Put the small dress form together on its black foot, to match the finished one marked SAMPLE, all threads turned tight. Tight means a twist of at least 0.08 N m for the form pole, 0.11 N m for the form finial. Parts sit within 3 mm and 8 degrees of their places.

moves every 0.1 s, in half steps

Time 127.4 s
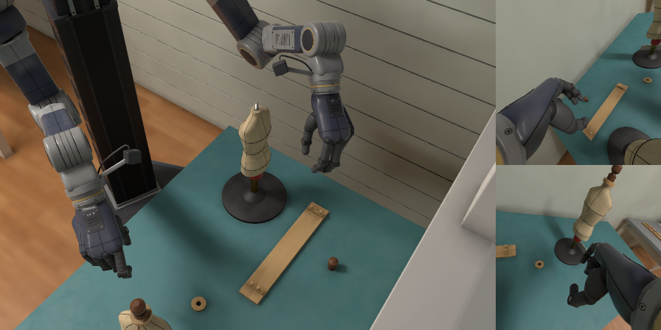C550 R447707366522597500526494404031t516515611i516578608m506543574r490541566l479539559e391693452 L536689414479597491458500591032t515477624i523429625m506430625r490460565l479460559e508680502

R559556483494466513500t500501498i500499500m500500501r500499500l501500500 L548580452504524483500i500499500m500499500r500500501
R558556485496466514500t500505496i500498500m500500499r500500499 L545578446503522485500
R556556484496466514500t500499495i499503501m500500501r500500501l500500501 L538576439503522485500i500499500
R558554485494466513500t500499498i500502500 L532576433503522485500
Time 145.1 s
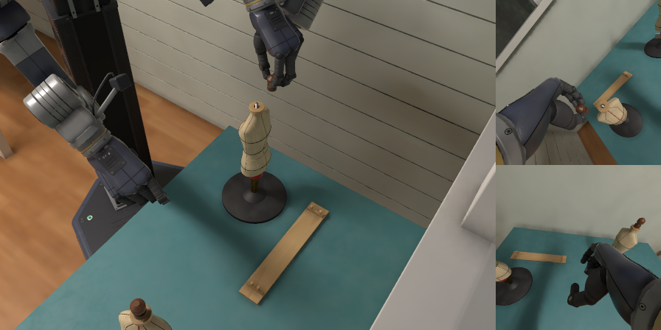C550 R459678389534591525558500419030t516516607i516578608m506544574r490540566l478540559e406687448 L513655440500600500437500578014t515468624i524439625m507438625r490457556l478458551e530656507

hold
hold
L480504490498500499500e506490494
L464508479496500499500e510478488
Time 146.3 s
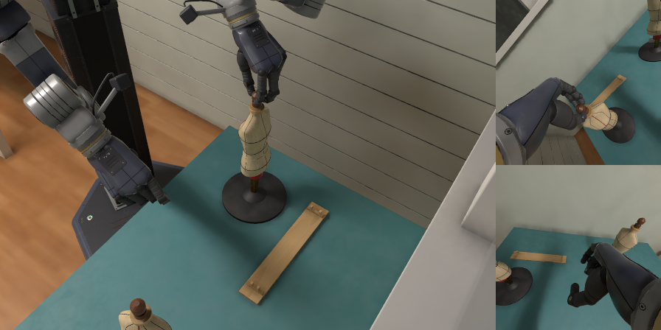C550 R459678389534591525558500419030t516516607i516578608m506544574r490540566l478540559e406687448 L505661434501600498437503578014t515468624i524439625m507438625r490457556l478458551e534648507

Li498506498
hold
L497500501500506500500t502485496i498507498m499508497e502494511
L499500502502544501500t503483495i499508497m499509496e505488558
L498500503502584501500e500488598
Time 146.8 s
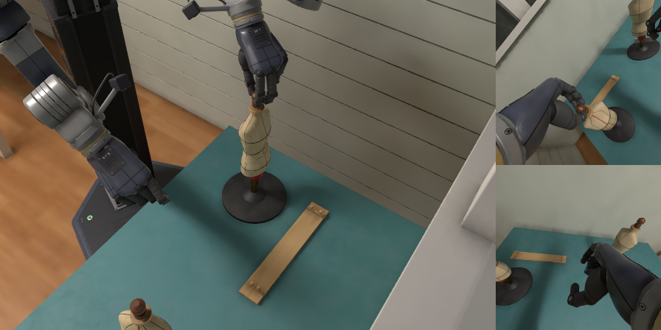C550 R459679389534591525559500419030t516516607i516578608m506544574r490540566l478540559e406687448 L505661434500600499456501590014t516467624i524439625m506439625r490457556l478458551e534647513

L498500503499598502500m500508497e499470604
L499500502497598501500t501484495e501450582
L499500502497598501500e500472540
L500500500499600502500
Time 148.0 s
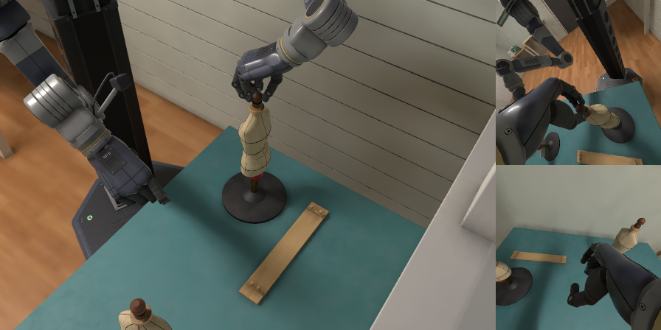C550 R459678389534591524558500419030t516516607i516578608m506544574r490540566l478540559e406687448 L506661434498600502594503465013t516467624i524439625m506438625r490457556l478458551e538625497

L497500498498590499500e480412425
L497500498500546500500
L497500501
hold
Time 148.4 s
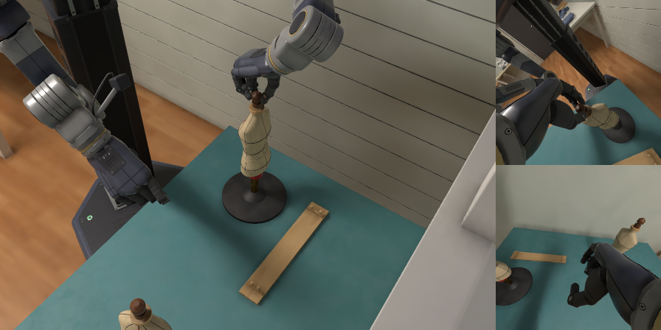C550 R459678389534591524559500419030t516516607i516578608m506544574r490540566l478540559e406687448 L506661434498600502578503438013t516467624i524439625m506439625r490457556l478458551e535613487

hold
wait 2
L497502501t498484495
hold
hold
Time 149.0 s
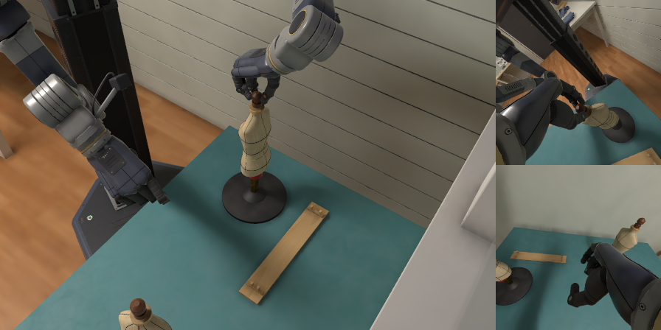C550 R459678389534591525558500419030t516516607i516578608m506544574r490540566l478540559e406687448 L506661434499600502578502438013t516467624i524439625m506438625r490457556l478458551e535613487

L497500501t499491497i499505498m500504498e498490496
Lt500499500i500501500m500501500e497480498
L496498499t500501500i500498500m500499500
Lt500502500i500497500m500497500
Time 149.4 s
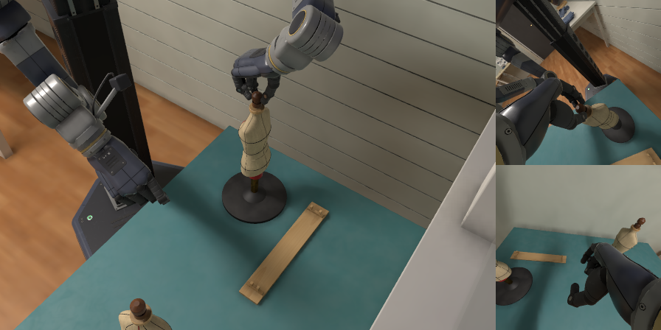C550 R459678389534591525558500419030t516516607i516578608m506544574r490540566l478540559e407687448 L506661434499600502579502438016t516469625i524438625m506437625r490457556l478458551e535611487

L497500501t500503500i500496500m500496500
L497500501500492500500t500505500i500496500m500495500r500501502l500501501
L497500501500456500500m500498500r500501504l500502504e508488532
L498500503501420498500t499503500m500499500l500501503
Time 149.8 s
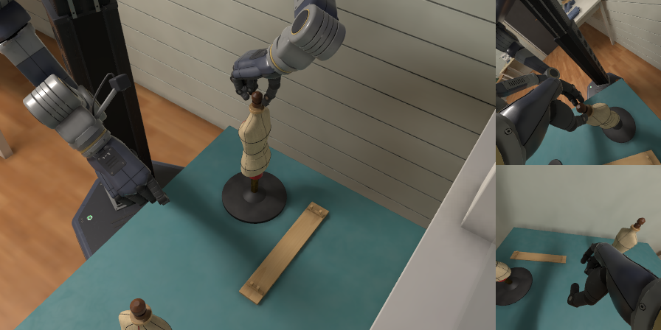C550 R459678389534591525558500419030t516516607i516578608m506544574r490540566l478540559e407687448 L505661433498600502582503443024t516472625i524434625m506433625r490458557l478459551e535610490

R498498503 L499500504503402499500t499501500r500501506l501501505
L498498503502396501500
L499498502500396500500r500501505e506492604
L497496501501396498500r500500502l500500502
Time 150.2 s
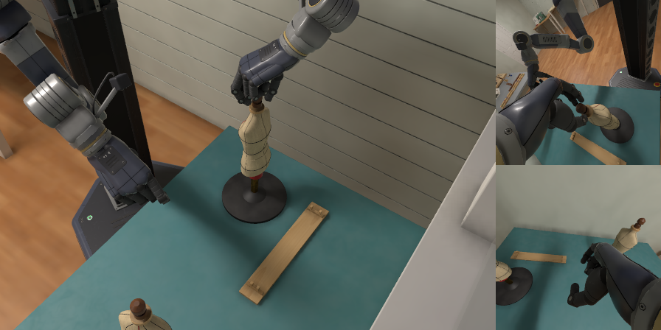C550 R459678389534591525558500419030t516516607i516578608m506544574r490540566l478540559e407687448 L506662434498600502598502522027t515474625i524433625m506433625r490459564l478460557e538609511

L496496502501396498500r500500502
L496498502500398500500l500500502e484482590
L496498502500404500500e485492571
L497498501498412499500e486496551
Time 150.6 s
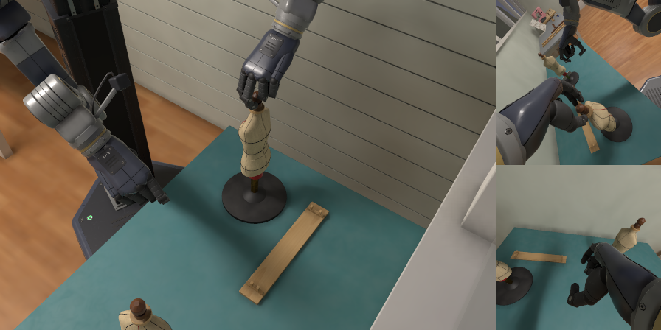C550 R459678389534591525558500419030t516516607i516578608m506544574r490540566l478540559e407687448 L506661434497600502556500583027t515474625i524433625m506433625r490459566l478460559e536605529

L497498501499420497500e490494534
L494498501501424498500e494492513
L494498501500426500500e500500500
L496498499500424500500e509514479
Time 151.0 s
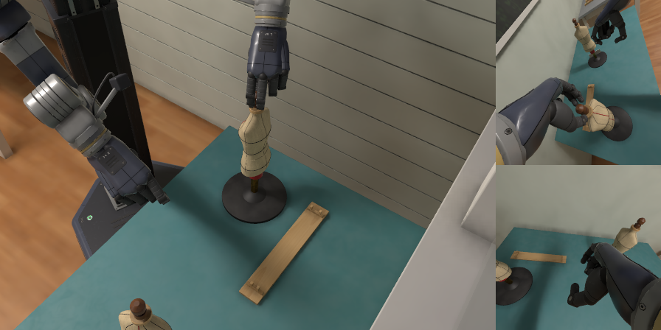C550 R459678389534591525558500419030t516516607i516578608m506544574r490540566l478540559e407687448 L506661434498600501501499600027t515474625i524433625m506433625r490459566l478460559e534604534

L497498501501422498500e518532454
L498498499501420498500e524548430
L498498499501412498500e520526401
L497498501502404497500
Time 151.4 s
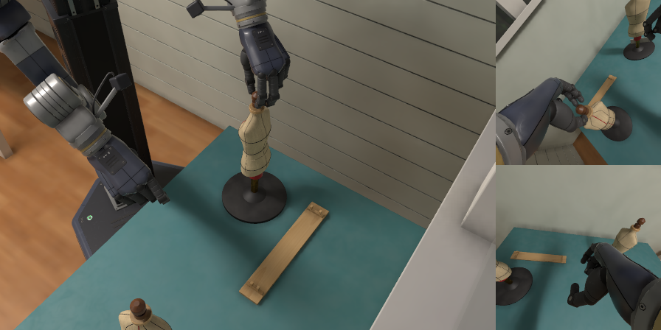C550 R459678389534591524558500419030t516516607i516578608m506544574r490540566l478540559e407687448 L506661434498600499443499582027t515474625i524433625m506433625r490459566l478460559e538611520

L496498499502398497500
L496498499504396498500e483464365
L496500502504396498500e471452380
L498498503504404498500e464452402
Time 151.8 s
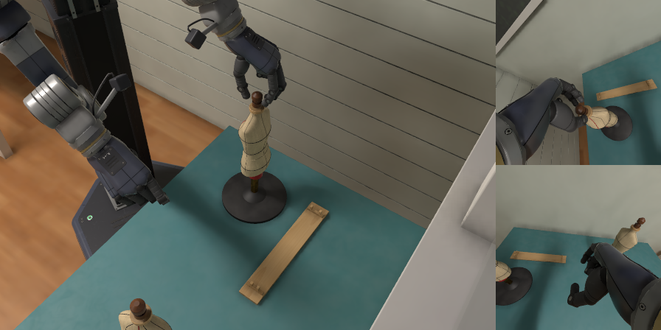C550 R459679389534591525558500419030t516516607i516578608m506544574r490540566l478540559e407687448 L505661434499600499402499520027t515474625i524433625m506433625r490459566l478460559e535604493

L498496503504440498500
L498498503503478499500
hold
hold
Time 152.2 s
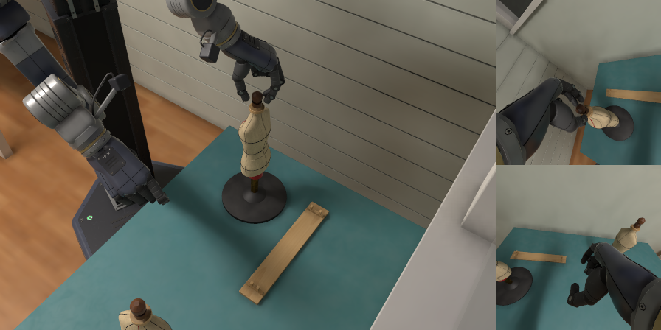C550 R459679389534591525558500419030t516516607i516578608m506544574r490540566l478540559e406687448 L505661434500600500400500493027t515474625i524433625m506433625r490459566l478460559e532601486

hold
hold
Lt500494500i500505500m500505500
L497500501
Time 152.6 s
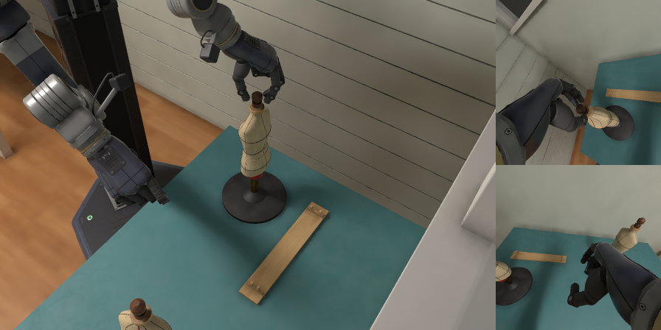C550 R459678389534591525558500419030t516516607i516578608m506544574r490540566l478540559e406687448 L505661434500600500400500493025t515473625i524434625m506434625r490459566l478460559e532601486

Lt500494500i500505500m500505500
Lt500494500i499505500m500505500
Lt500499500i500505500m501500500
L499500502500506500500t500497499i500501500m500501499
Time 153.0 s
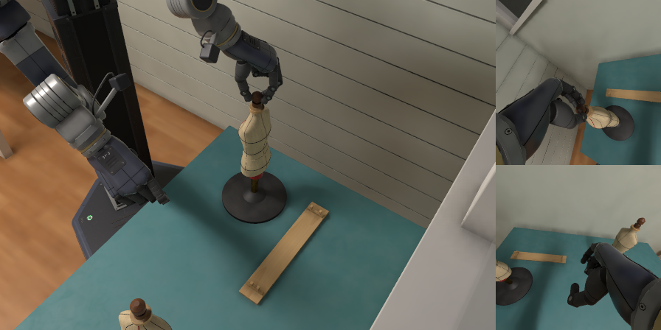C550 R459678389534591525558500419030t516516607i516578608m506544574r490540566l478540559e406687448 L505661434500600500400500493016t515469625i524439626m506438626r490459566l478460559e532601486

L499502502500542500500t501490497i499503499m500504498r500500499e514514533
L497500501500582500500t501484495i498505498m500507497r500500497l501500498e530530575
L498500503498600499500
L499500502498602499500t501484495i499506498m500508497r500500497l501499497e526548617
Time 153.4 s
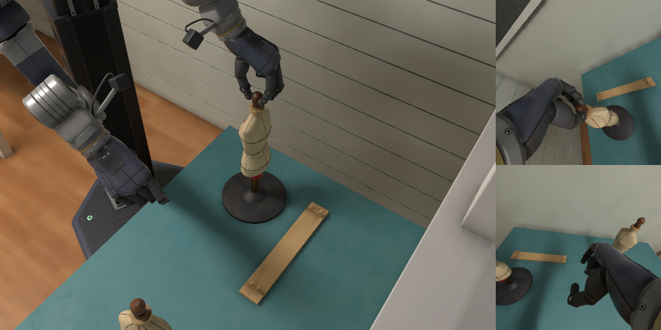C550 R459678389534591525559500419030t516516607i516578608m506544574r490540566l478540559e407687448 L505662434500600500410500543014t515468625i523440625m506438625r490460564l479460558e537605500

L499498502500600500500t501483494i499507497m499509497r500500497
L500500500500598500500t501482494i499508497l501500498
L500500500497594501500r500500497l500500498
Re502500501 L500498500497588501500i499507498l500500498e487544582
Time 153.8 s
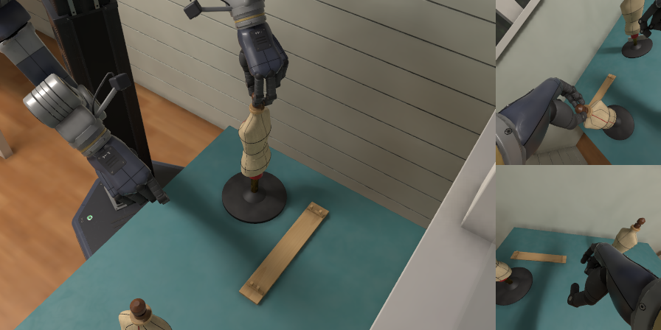C550 R459678389534591525558500419030t516516607i516578608m506544574r490540566l478540559e407687448 L505662434500600501462499592013t516468625i524440625m506439625r490460561l479460555e538617524

L500498500499586502500
L501500498499586502500t500482494r500499497l500499498
L499500497499586502500
L499498497499590502500
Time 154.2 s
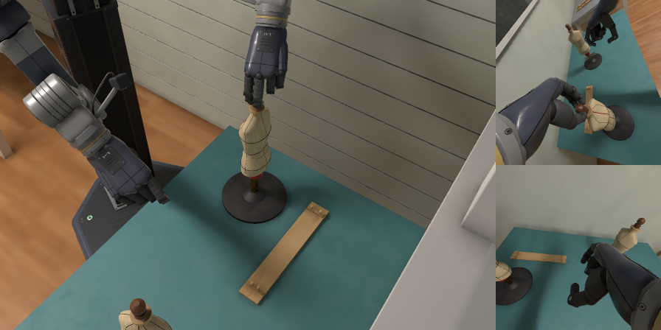C550 R459678389534591524558500419030t516516607i516578608m506544574r490540566l478540559e407687448 L505662434500600500525499597013t516468625i524440625m506439625r490459558l478459553e537626531

L499500497500596500500t499482494r500499499l500499498
L499500497500600500500e509524434
L498500496502602501500
L498500496502604501500r500499499e509488413
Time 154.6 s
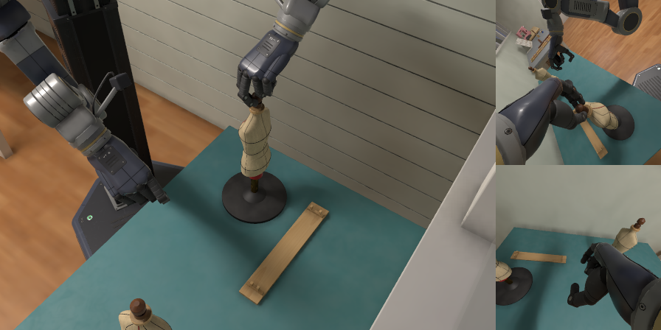C550 R459678389534591524558500419030t516516607i516578608m506544574r490540566l478540559e407687448 L506662434501600500584499554013t517468625i524440625m506439625r490458557l478458551e538632518

L497500498502604501500e505476405
L495500497502604501500e498474401
L495500497502604501500e494442407
L495500497502604501500e486406412
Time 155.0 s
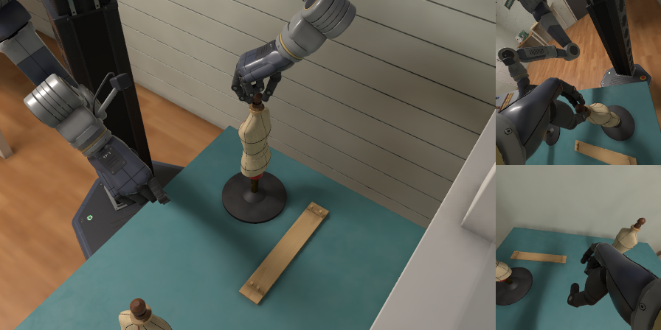C550 R459678389534591524558500419030t516516607i516578608m506544574r490540566l478540559e407687448 L506662434500600500598500480013t517467625i524440625m506439625r490457556l478458551e538624499

L494500498501596498500t497482494e478400421
L494498498501560498500e481440449
L494498498502522501500
hold
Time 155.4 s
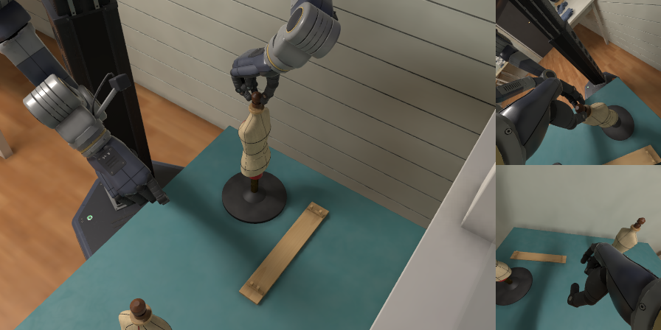C550 R459678389534591525558500419030t516516607i516578608m506544574r490540566l478540559e407687448 L506662434500600500579500438013t516467625i524440625m506439625r490457556l478458551e535610489

hold
hold
Le496482495
Le493468496
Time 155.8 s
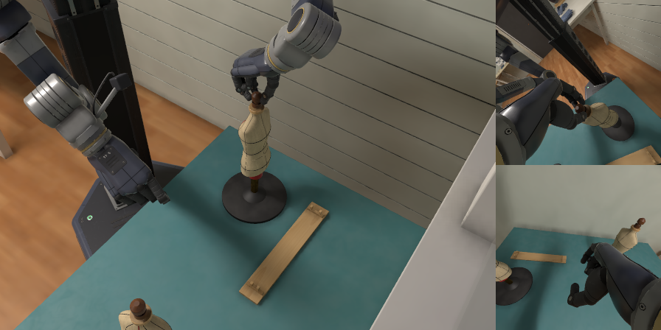C550 R459678389534591524558500419030t516516607i516578608m506544574r490540566l478540559e407687448 L506662434500600500578500438013t516467624i524440625m506438625r490457556l478458551e535609489

Lt498485495i499506498m500507497e492466495
L494498498t499494498i499503499m500503499
L494496498t500501500i500499500m500499500
Lt500502500i500498500m500498500
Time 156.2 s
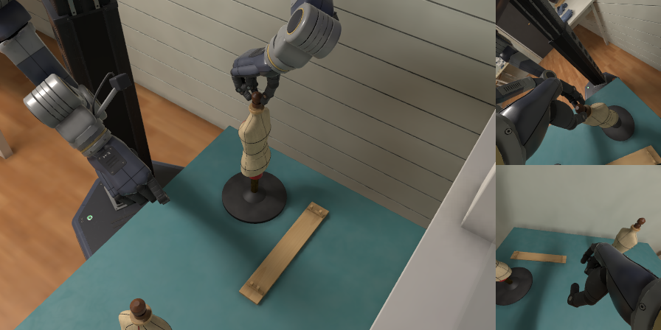C550 R459678389534591525558500419030t516516607i516578608m506544574r490540566l478540559e407687448 L506662434500600500578500438015t516469625i524439625m506438625r490457556l478458551e534604488

Lt500503500i500497500m500497500
Lt499503500i500496500m500496500
L496498499501496498500t499504500i500495500r500500503l500502503
L497500501501464498500r500501504l500501503e506496523
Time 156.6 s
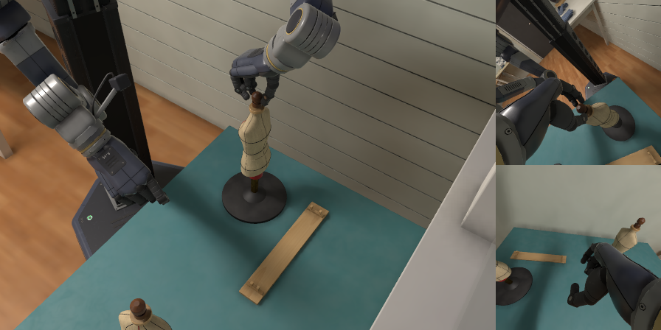C550 R459678389534591525558500419030t516516607i516578608m506544574r490540566l478540559e407687448 L505661434500600500579500439023t516472625i524434625m506434625r490457556l478458551e534604488

L498500503500424500500i499498500r500502507l501502506
L499500504500404500500l501501503e523522589
L498498503500398500500m501500500r500500504
L499498502500396500500r500500502l500500502e511522600
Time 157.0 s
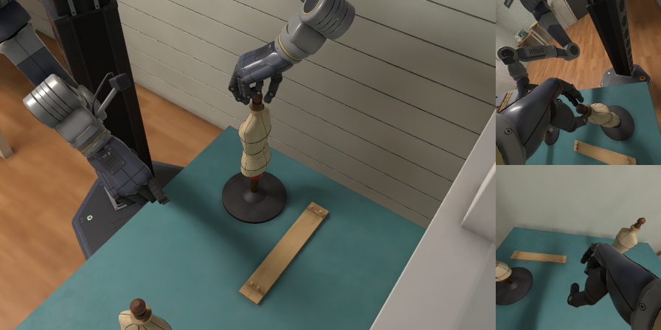C550 R459678389534591525559500419030t516516607i516578608m506544574r490540566l478540559e407687448 L505662434500600501600500499027t515474625i523432625m506433625r490459563l479460556e538606505

L497496501497396501500r500500502
L496496499497398501500e493498595
L496496502500398500500r500501502l500500502e486488584
L496498502500404500500e485492567
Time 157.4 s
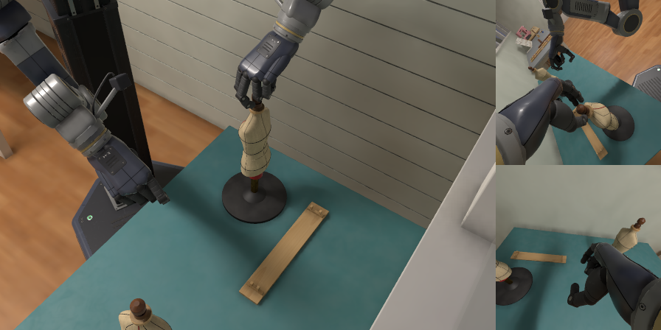C550 R459678389534591525558500419030t516516607i516578608m506544574r490540566l478540559e407687448 L506661434500600501572499570027t515474625i523432625m507433625r490459565l478460558e537606525

L497498501498412499500e488498552
L497498501498418499500l501501501e491500532
L496498499499422502500e496500514
L496498499499424502500e499496497
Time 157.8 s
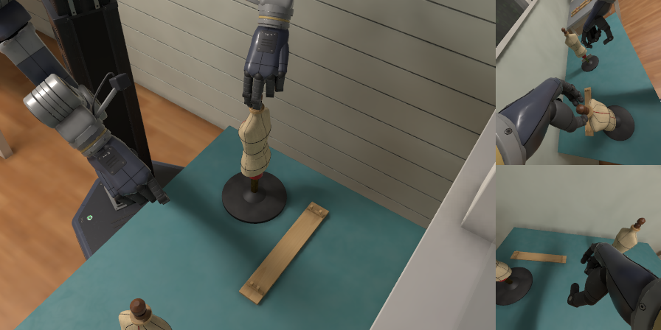C550 R459678389534591525558500419030t516516607i516578608m506544574r490540566l478540559e407687448 L505661434500600500517500599027t515474625i523432625m507433625r490460566l479461560e535606533

L497498501500422500500e508508477
L497498501501420498500e519532453
L498498499498416499500e520540425
L498498499500408500500
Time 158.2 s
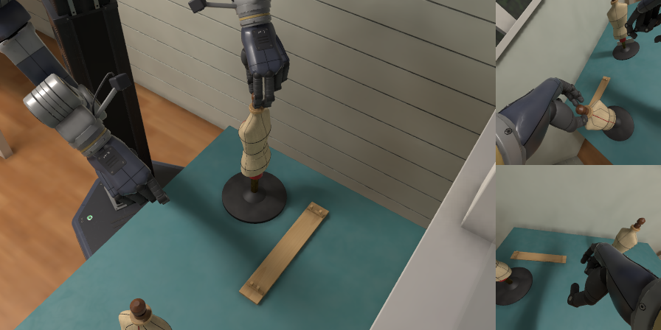C550 R459678389534591525558500419030t516516607i516578608m506544574r490540566l478540559e407687448 L505661434500600500458500591027t515474625i523432625m507433625r490460566l479461560e538611525

L497498501501404498500
L497498501501400498500
L497498501503396499500e484472370
L497498501503396499500e472466379
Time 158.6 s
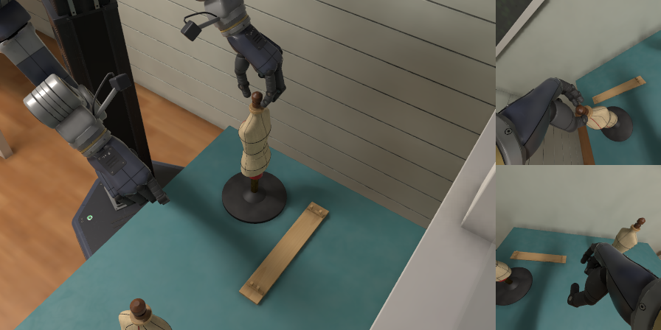C550 R459679389534591525558500419030t516516607i516578608m506544574r490540566l478540559e407687448 L505661434499600499408500539027t515474625i523432625m507433625r490460566l479461560e537605499

L496498502504404498500e465460401
L498498503504440498500
L498498503503478499500e490486482
hold
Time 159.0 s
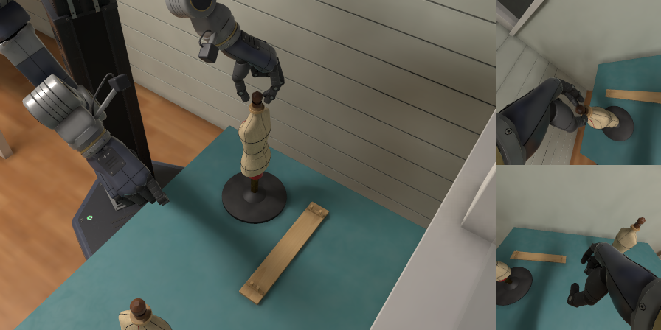C550 R459679389534591525558500419030t516516607i516578608m506544574r490540566l478540559e407687448 L505661434500600500400500493027t515474625i523432625m507433625r490460566l479461560e532600486

L498498503500500500500
hold
Lt500495500i500504500m500505500
L498500499t500494500i500505500
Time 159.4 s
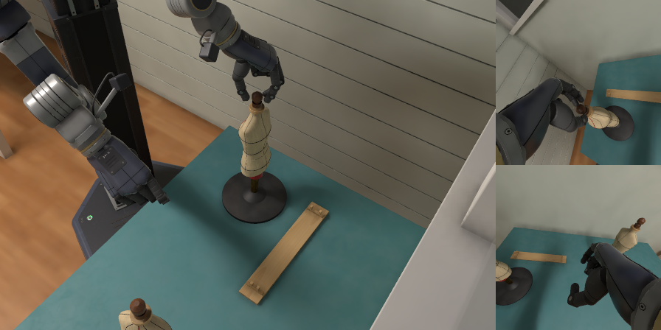C550 R459678389534591525558500419030t516516607i516578608m506544574r490540566l478540559e407687448 L505661434500600500400500493025t515473625i523433625m507434626r490460566l479461560e532599486

Lt500494500i500505500m500506500
Lt500494500i500505500m500501500
L496500502t500499500i500505500
Li500505500
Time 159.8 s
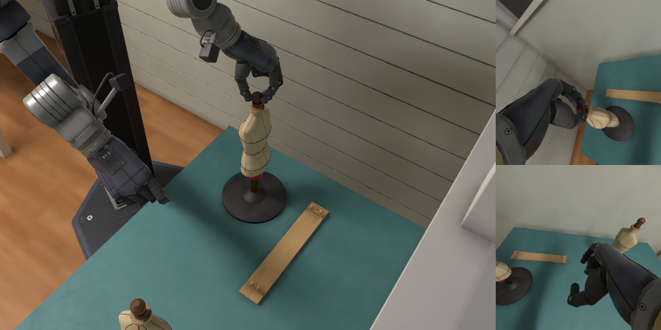C550 R459678389534591525558500419030t516516607i516578608m506544574r490540566l478540559e407687448 L505661434500600500400500493016t515469625i524439626m507437626r490460566l479461560e532600486

L497502501500506500500t500494498i500502499m500504498
L499502502500542500500t501487496i499504498m499507497r500499498l500499498e518518535
L498500503500582500500t501481494i499507497m499509497r500500497l500500497e531540573
L498500503500600500500t501481493i498508497m499510496l501500497
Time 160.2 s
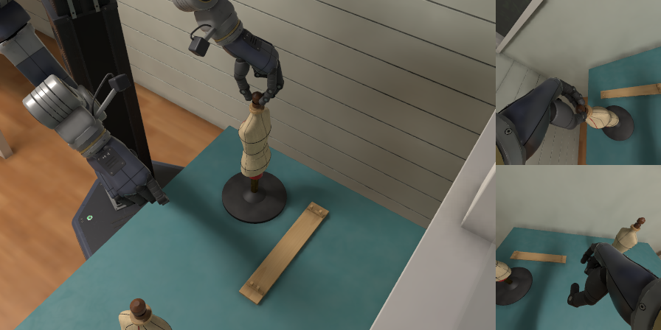C550 R459679389534591525558500419030t516516607i516578608m506544574r490540566l478540559e407687448 L505661434500600500403500525014t516467624i524440625m506438625r490460565l479461558e535604494

L498500503500602500500t501482494r500500497l501500497e524544616
L499500502500600500500r500500497
L499500502497598501500t500482494r500500497l500500498
L499498502497594501500m500509497r500500497l500500498
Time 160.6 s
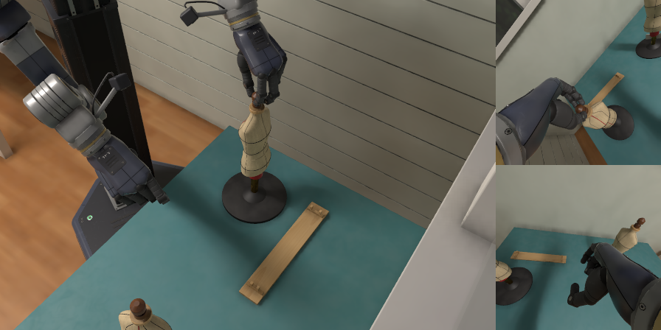C550 R459678389534591525558500419030t516516607i516578608m506544574r490540566l478540559e407687448 L505661434500600501439499579013t516467624i523441625m505438625r491460562l479461555e539613519

Re500500500 L502498501499588502500e488544581
L500500500499586502500r500500497l500499498
L500500500497586501500
L500500500499586502500
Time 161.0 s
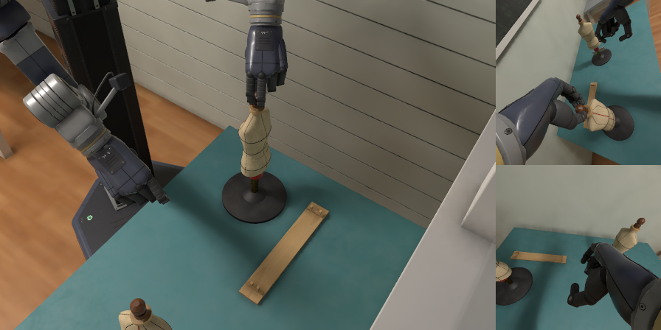C550 R459678389534591525558500419030t516516607i516578608m506544574r490540566l478540559e407687448 L505661434500600500510500600013t516467624i523441625m505438625r491460558l479460553e536623532

L501500498500590500500t499482494r499499499l500499499
L501500498500596500500e507534452
L499500497502600501500
L499500497502602501500t498482494r500499499l500499499e510512416
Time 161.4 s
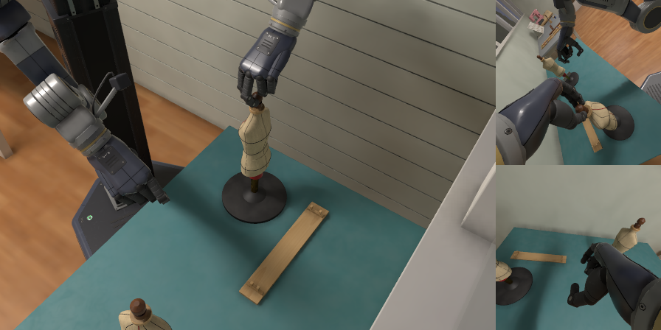C550 R459678389534591524558500419030t516516607i516578608m506544574r490540566l478540559e407687448 L505661435501600500572499569013t517467624i523440625m505438625r490460557l479459552e538631523

L499500497501604503500e509490410
L498500496502604501500e505476405
L498500496500602500500t497482494r500498499e498472403
L498500496500604500500e494442410
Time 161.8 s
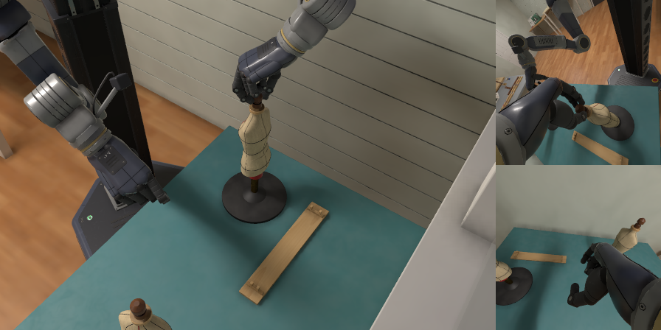C550 R459678389534591524558500419030t516516607i516578608m506544574r490540566l478540559e407687448 L506661434500600499600500499013t517467624i523440625m505438625r490458556l478458551e538628504

L495500497503604499500e486406412
L495500497503596499500e477402418
L495498497502560501500e481438449
hold
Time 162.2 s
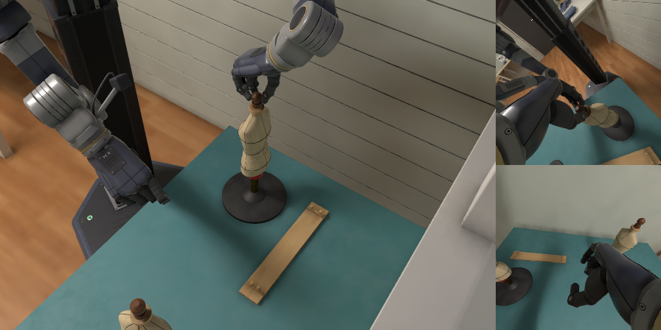C550 R459678389534591524558500419030t516516607i516578608m506544574r490540566l478540559e407687448 L506661434500600500581500441013t516467624i523440625m505438625r490457556l478458551e535610489

hold
hold
L495498497501500498500
Lt497487496i499506498m500507497
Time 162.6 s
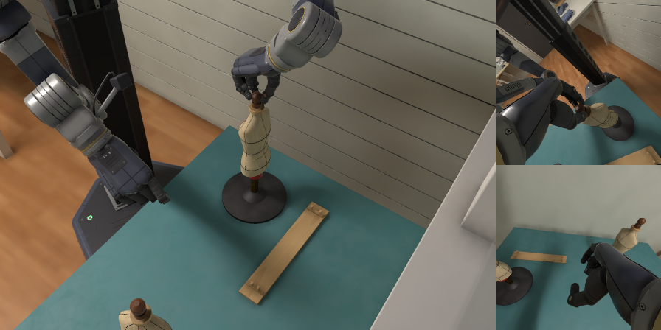C550 R459678389534591524558500419030t516516607i516578608m506544574r490540566l478540559e407687448 L506661434500600500578500438013t516467624i523440625m505438626r490457556l478458551e535610489

Lt499496499i500502499m500502499
L494496498t500501500i500499500m500499500e497486498
Lt500502500i500498500m500498500
Lt499503500i499497500m500497500
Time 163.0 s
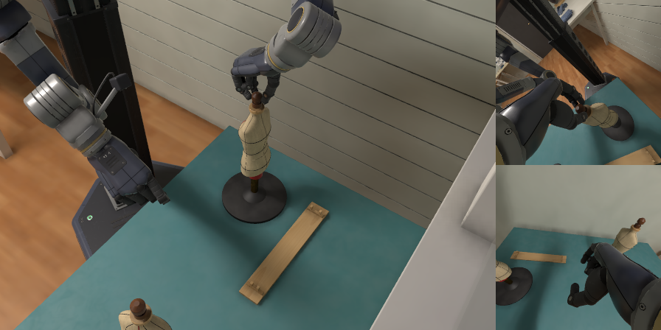C550 R459678389534591525558500419030t516516607i516578608m506544574r490540566l478540559e407687448 L506661434500600500578500438017t517469625i524438625m505436626r490457556l478458551e535608489

Lt499504500i500496500m500496500
L497498501500492500500t499505500i500495500r500500503l501502502
L497500501500456500500t499503500r500501504l500501503
L498502503500418500500i500498500m501500500r500502507l501502506e517500569
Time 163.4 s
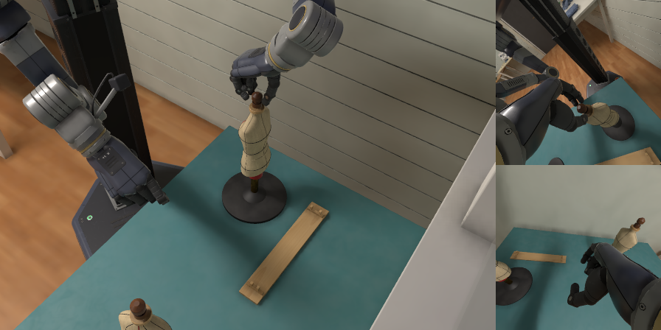C550 R459678389534591525558500419030t516516607i516578608m506544574r490540566l478540559e407687448 L505661433500600500586500450026t515474625i524433625m506433626r490458558l479459553e536609491

L499500504500400500500r500501504l500501505
L498498503500396500500r499499504l500501502e510490598
L496498502500396500500r500500502l500500502
L497498501500396500500r500500502e499508600
